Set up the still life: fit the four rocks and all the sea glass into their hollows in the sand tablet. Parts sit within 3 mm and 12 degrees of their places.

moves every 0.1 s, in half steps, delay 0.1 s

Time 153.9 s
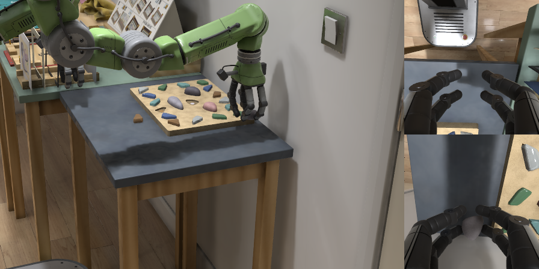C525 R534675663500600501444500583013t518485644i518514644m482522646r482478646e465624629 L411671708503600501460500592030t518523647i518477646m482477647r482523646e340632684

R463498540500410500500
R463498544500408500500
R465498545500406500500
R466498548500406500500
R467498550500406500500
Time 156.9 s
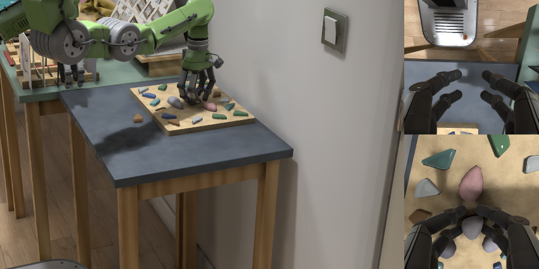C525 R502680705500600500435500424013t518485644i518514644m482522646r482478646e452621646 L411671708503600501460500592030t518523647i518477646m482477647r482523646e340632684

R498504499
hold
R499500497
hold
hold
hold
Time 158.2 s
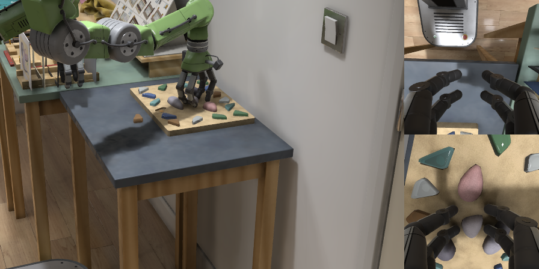C525 R502682705500600500435500424041t518471646i518528646m482528646r482471646e451621646 L411671708503600501460500592030t518523647i518477646m482477647r482523646e340632684

R497480496502504501500
R491464491504518505500
R484448483511536510500
R474436473519560512500
R464432461526578516500
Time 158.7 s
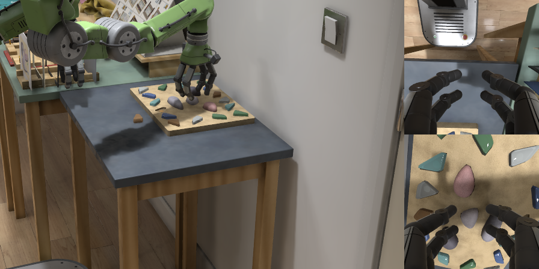C525 R500674703497600504425500434044t518470647i518530646m482530647r482470646e451620643 L411671708503600501460500592030t518523647i518477646m482477647r482523646e340632684

R458428451531586514500
R456428450531588510500
R457434453529584506500
R461444457528574503500
R471460469521554500500
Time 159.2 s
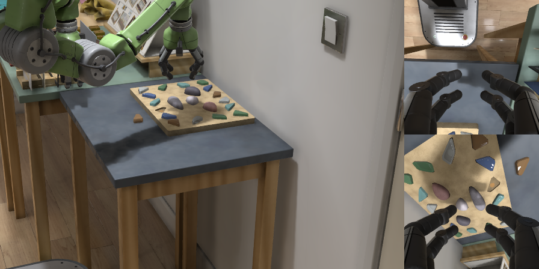C525 R490655692503594533400501507044t518470647i518530646m482530647r482470646e437630624 L411671708503600501460500592030t518523647i518477646m482477647r482523646e340632684

R481474481512534499500
R491488491504518500500
R499496497
R500500500500500500500
hold
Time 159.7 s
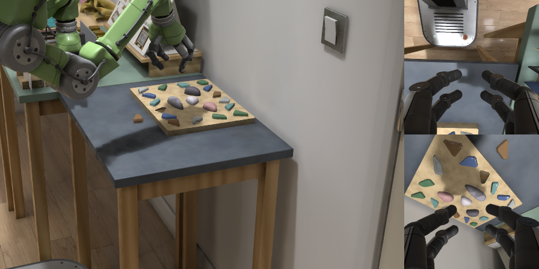C525 R485649688515590541407500536044t518470647i518530646m482530647r482470646e429634618 L411671708503600501460500592030t518523647i518477646m482477647r482523646e340632684

hold
hold
hold
R500500500
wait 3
R491526504497492501500t500499500i500501500m500501499
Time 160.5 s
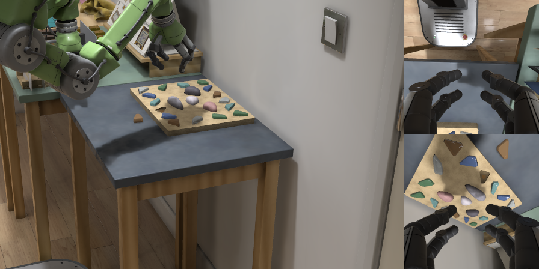C525 R485649688515590541407500536044t518470647i518530646m482530647r482470646e429634618 L411671708503600501460500592030t518523647i518477646m482477647r482523646e340632684

R480556512495482502500
R468590522490470502500m500501500
R461610527487464502500
R466592521490470502500
R477558510496480500500
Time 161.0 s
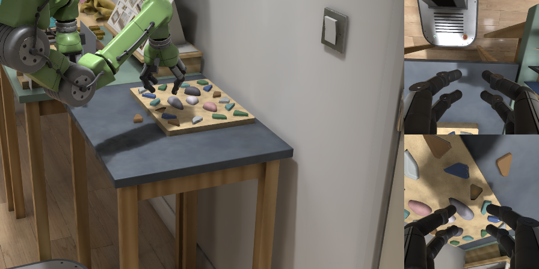C525 R478670693504593535401500513045t518469646i518531646m482531647r482470646e428639617 L411671708503600501460500592030t518523647i518477646m482477647r482523646e340632684

R488528505498490499500
R496508500
hold
hold
R497500496502512501500t500497500i500503500m500503500r500496500
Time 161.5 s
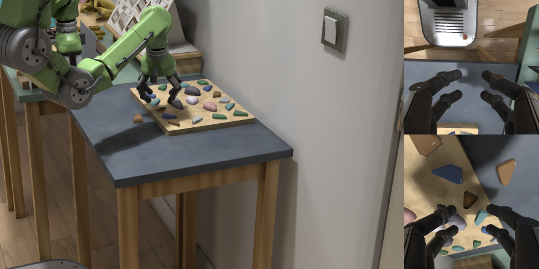C525 R476675694503594534400500507045t518469646i518531646m482531647r482470646e427641617 L411671708503600501460500592030t518523647i518477646m482477647r482523646e340632684

R493502492504528500500t500493500i500507500m500507500r500492500
R483504484507550499500i500507500
R477504479508566497500
R475506475509574496500
R474506473508578493500
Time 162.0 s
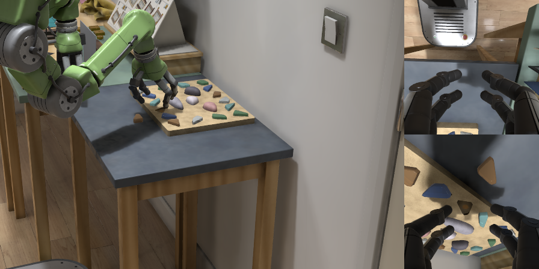C525 R473676690519592535412500547059t518463646i518537646m482537647r482462646e420643610 L411671708503600501460500592030t518523647i518477646m482477647r482523646e340632684

R471506473508578493500e478502459
R471508473508578493500e490498472
R472508476505574494500
R474506480504566493500
R482504486503548495500
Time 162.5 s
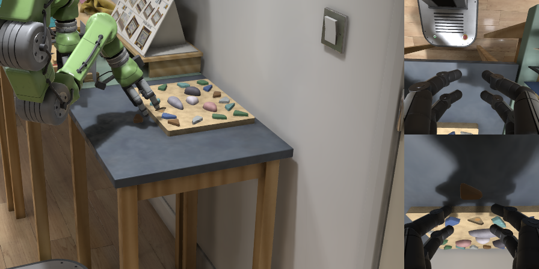C525 R466678683545588517464500593059t518462646i518538646m482538647r482462646e416645601 L411671708503600501460500592030t518523647i518477646m482477647r482523646e340632684

R491502491501530498500
R496500495500514500500
R498500499500504500500
hold
hold
R498500495499486506500t500505500i500495500m500495500r500505500
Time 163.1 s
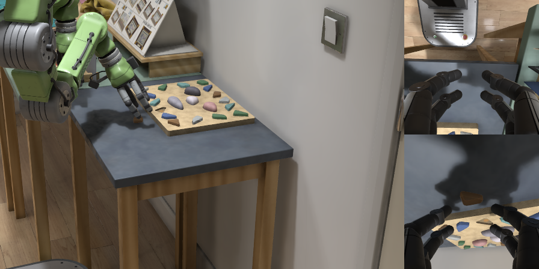C525 R464678681549587509483500599059t518462646i518538646m482538647r482462646e417645603 L411671708503600501460500592030t518523647i518477646m482477647r482523646e340632684

R497502489495468513500
R495504484490446524500t500505500i500495500m500495500
R496504482484428530500t500501500i500498500
R496504482479418532500t500505499i500493499m500492499r500507499
R495504484473416529500t500501500i500499500m500499500r500501500
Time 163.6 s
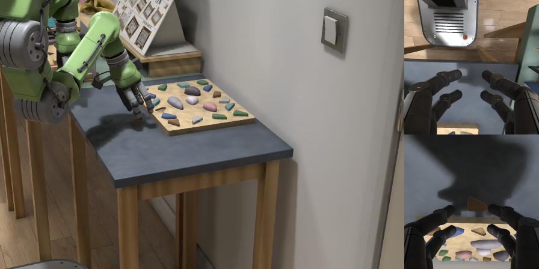C525 R462679678529594517448501585049t518468647i518533646m482533647r482467646e415643600 L411671708503600501460500592030t518523647i518477646m482477647r482523646e340632684

R497504489472420524500t500504499i500494499m500494499r500505499
R499504493473428517500t500499501i500501501m500502501r500499501
R500502496478446511500
R497500496486466506500
R499500497493484501500i500501500m500501500
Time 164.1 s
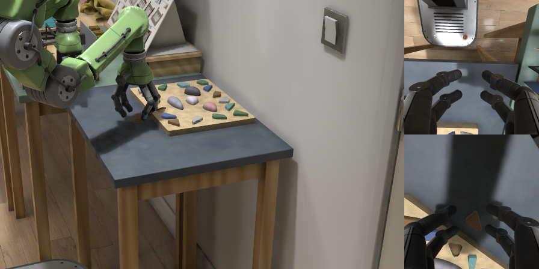C525 R461680675500600503406499533044t518469647i518530647m482530647r482469646e420636610 L411671708503600501460500592030t518523647i518477646m482477647r482523646e340632684

hold
hold
R498498499500500500500
hold
R500502500t500504500i500497500m500496500r500503500
R501516498t500509500i500491500m500491500r500509500
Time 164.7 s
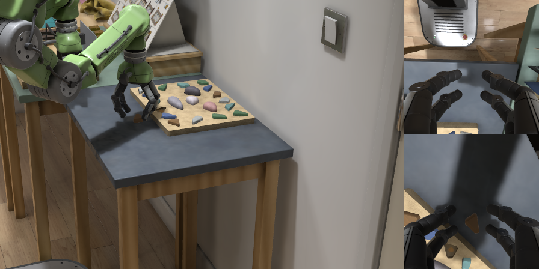C525 R460680675500600500403500526045t518469647i518531647m482531647r482469647e421635611 L411671708503600501460500592030t518523647i518477646m482477647r482523646e340632684

R501528498500498500500t500513500i500488500m500487500r500512500
R500524500t500512500i500488500m500488500r500512500
R500514500t500506500i500495500m500494500r500505500
Rt500503500i500495500r500502500
Rt500503498i500496498m500493497r500505498
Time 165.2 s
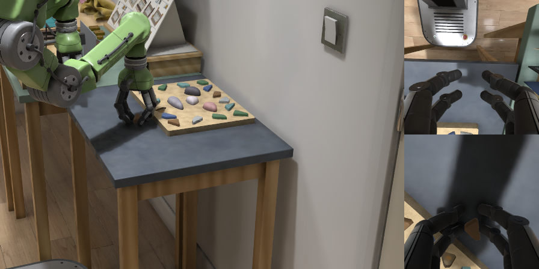C525 R461685675500600500403500525018t518484647i518518647m482519648r482480647e420637611 L411671708503600501460500592030t518523647i518477646m482477647r482523646e340632684

Rt500505497i500493497m500490496r500509497
Rm500490496r500509497
hold
Rt500501500
Rm500491497
R500498500
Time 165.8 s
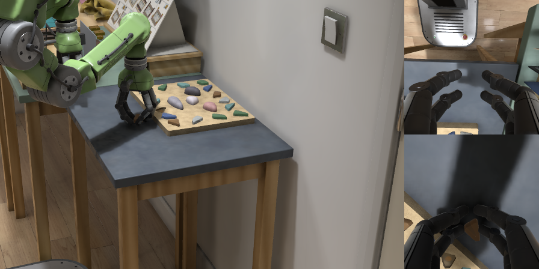C525 R461685675500600500403500525006t518489644i518511644m482518646r482481647e420637611 L411671708503600501460500592030t518523647i518477646m482477647r482523646e340632684

R500490500
R503478499500498500500
R515464497493484501500
R531454496483468502500
R552458496470450500500
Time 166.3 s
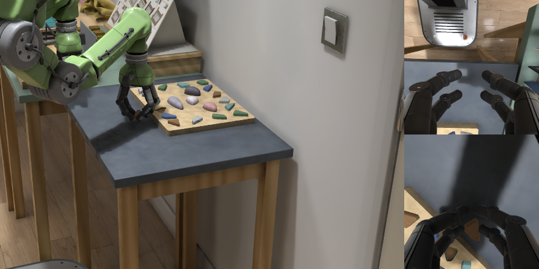C525 R462681674500600498402500520005t518489644i518511644m482518646r482481647e421635613 L411671708503600501460500592030t518523647i518477646m482477647r482523646e340632684

R564468495462434498500
R560478498458426494500
R550488499459424488500
R535494498462424482500e492494519
R520498497466424475500e477516497
